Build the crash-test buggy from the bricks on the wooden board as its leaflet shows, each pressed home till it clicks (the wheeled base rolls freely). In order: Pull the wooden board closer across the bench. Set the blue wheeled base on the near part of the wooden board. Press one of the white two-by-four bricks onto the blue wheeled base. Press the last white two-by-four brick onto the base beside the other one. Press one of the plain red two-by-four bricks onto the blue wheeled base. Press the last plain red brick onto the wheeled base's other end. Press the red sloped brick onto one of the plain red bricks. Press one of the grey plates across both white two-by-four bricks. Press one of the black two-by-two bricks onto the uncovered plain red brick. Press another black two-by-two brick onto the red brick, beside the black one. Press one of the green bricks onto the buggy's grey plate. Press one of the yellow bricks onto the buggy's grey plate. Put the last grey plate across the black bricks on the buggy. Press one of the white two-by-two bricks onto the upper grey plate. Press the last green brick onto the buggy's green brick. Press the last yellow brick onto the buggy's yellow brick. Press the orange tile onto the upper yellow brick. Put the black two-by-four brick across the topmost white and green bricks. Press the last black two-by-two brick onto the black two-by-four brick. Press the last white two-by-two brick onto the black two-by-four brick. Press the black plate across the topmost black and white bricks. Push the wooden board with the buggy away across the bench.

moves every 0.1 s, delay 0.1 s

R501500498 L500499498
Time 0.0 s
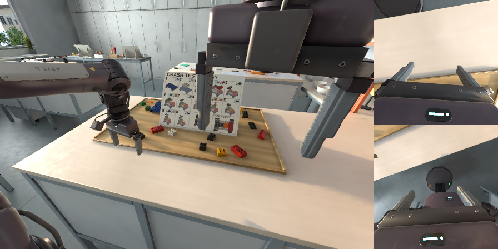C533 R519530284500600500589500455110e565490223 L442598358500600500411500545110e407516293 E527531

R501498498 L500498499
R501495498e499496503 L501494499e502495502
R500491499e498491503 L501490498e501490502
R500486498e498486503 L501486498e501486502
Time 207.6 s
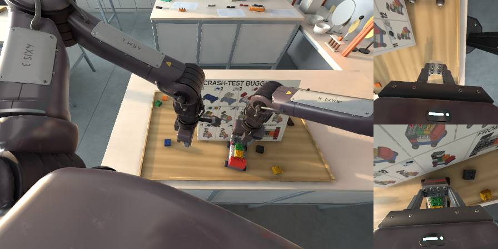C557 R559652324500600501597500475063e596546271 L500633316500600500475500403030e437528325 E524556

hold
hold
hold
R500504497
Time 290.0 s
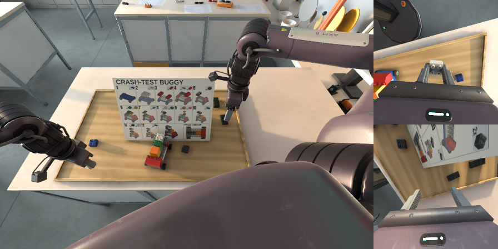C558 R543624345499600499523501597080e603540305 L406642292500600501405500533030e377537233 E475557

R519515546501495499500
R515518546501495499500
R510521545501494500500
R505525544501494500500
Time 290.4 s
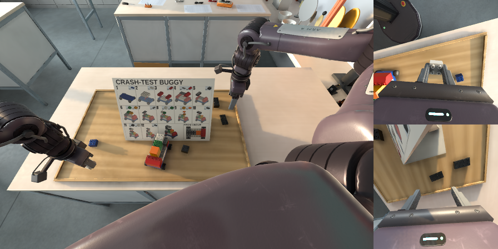C558 R551632365500600499515501599080e598539311 L406641292500600501405500533030e377537233 E475557

R500527543501494500500
R493530540502493500500e460517526
R487532534502493500500
R484531526501494500500
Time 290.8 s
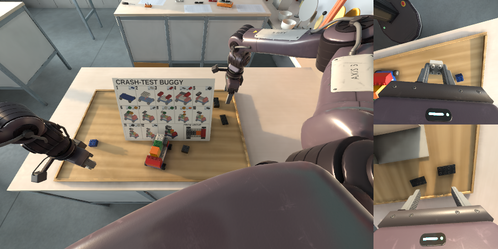C558 R550644383499600499505501600080e584543321 L406642292500600501405500533030e377537233 E475557

R483525519501495500500
R485518511501497500500
R489511506501498500500
R495505502
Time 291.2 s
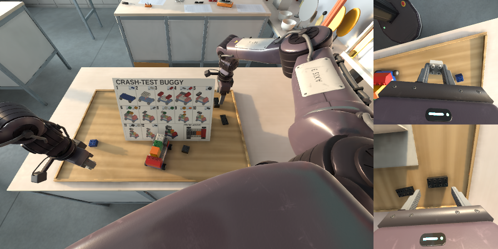C558 R544654391500600499499501600080e569551327 L406642292500600501405500533030e377536232 E475557

R498501499
hold
hold
hold
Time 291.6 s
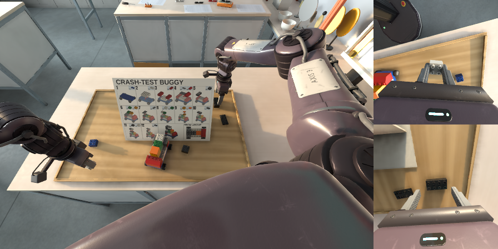C558 R543655391500600500498500600080e567552328 L406641292500600501405500532030e377536232 E475557

hold
hold
R500498497
hold
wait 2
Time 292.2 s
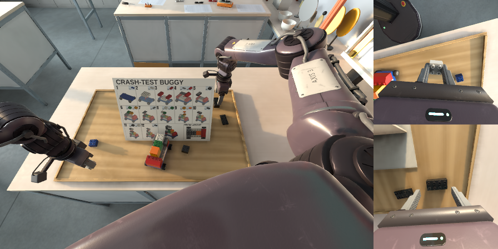C558 R543655391500600500498500600080e567552327 L406642292500600501405500533030e377537232 E475557

R498507499
R497515499
R498518499
R499516499
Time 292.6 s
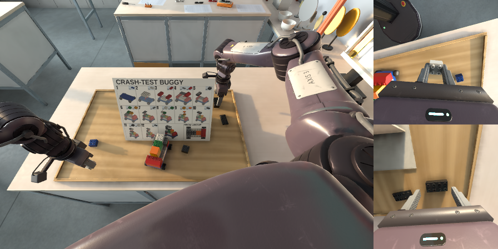C558 R543659391500600500498500600080e565554328 L406641292500600501405500533030e377537233 E475557

R500513498
R500510498500500500471
R500506498
hold
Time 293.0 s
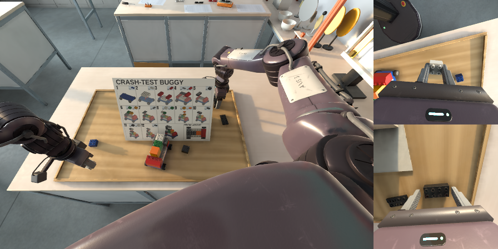C558 R542665392499600499498501600080e562559328 L406642292500600501405500533030e377536232 E475557

R500499498
hold
hold
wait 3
R500488498
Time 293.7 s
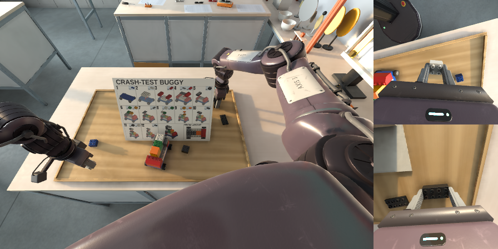C558 R543666392500600499498501600063e562559328 L406641292500600501405500533030e377537232 E475557

R501476497
R504466494
R508460489500501500500
R513455483
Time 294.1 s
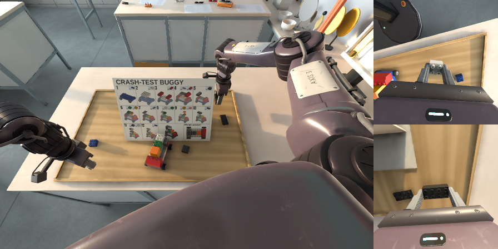C558 R544655390500600500498500600063e567553327 L406642292500600501405500533030e377536232 E475557

R517454478500502500500
R518454476
R518454476499502500500
R517454476499503499500
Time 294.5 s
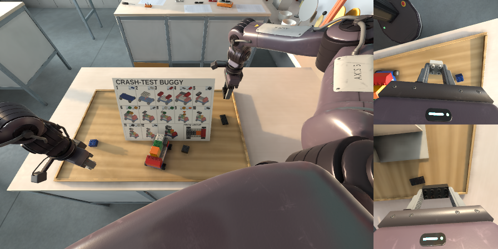C558 R550635382499600501501499600063e584543321 L406641292500600501405500532030e377537233 E475557

R516455474499503499500e523485482
R511460473499502500500e520485482
R506465471499502500500e515482483
R499471465499503500500e512479483
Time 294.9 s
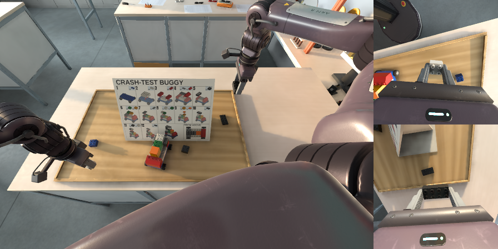C558 R556617371499600500504500600063e596537311 L406642292500600501405500532030e377537233 E475557

R488478458499504500500e510481484
R478489455499503499500e507488489
R471502456499503499500e502496497
R466512460499503500500e495498505
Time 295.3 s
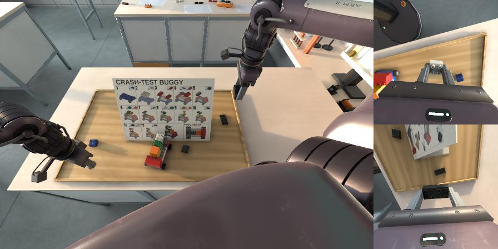C558 R550610354500600500509500600063e602531304 L406642292500600501405500532030e377537233 E475557

R463518464e489496510
R461521467499502501500e483494515
R460521468500503501500e476493519
R459521469500502500500e469491523
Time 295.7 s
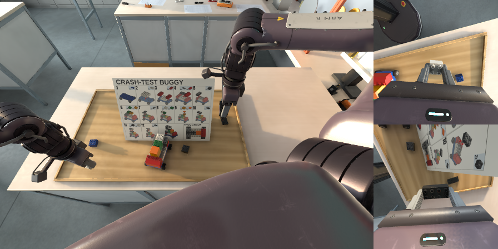C558 R534618339500600500513500599063e599530307 L406642292500600501405500532030e377537233 E475557

R457520471500502500500e463492525
R455518474500502501500
R454517476499502501500
R452516479499502501500
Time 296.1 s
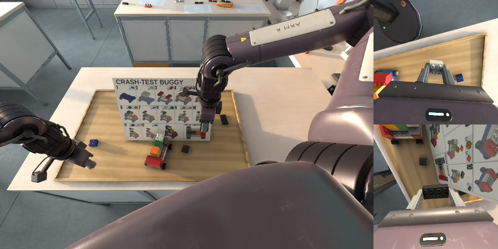C558 R515626327500600500516500599063e584526317 L406642292500600501405500533030e377537233 E475557

R450513483500502501500
R448510487500502501500
R447507491500502501500
R449505494500503500500e446504506
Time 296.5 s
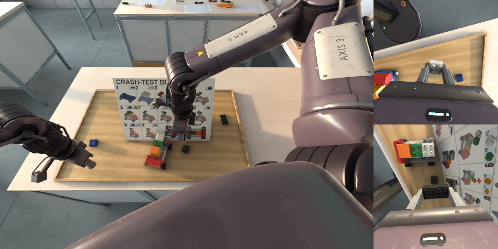C558 R493632321500600500519500598063e561528326 L406642292500600501405500533030e377537233 E475557

R452504496e450504502
R459505496500501501500e458507499
R469508497500501501500
R481510498
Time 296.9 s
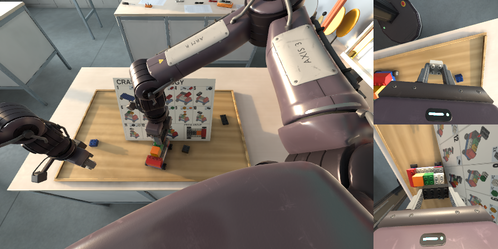C558 R473635319500600499522501598063e540530327 L406642292500600501405500533030e378536233 E475557

R492510499500501501500
R499508500
R501503500
hold
